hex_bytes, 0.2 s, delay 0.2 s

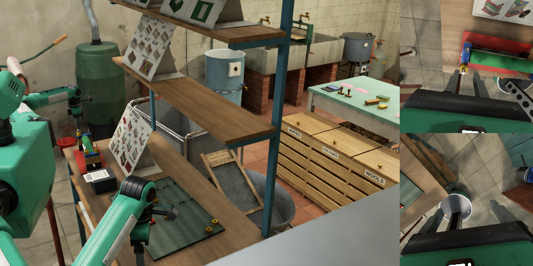R -159 771 812, 0 100 0, 5 0 -100, 110. L -699 917 1975, 0 100 0, 42 0 -91, 33. Base. Camera 1957, 0 44 90, 100 0 0

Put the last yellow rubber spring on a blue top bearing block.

8008008008008008000008CFA348027FE7F27F2B07800800800
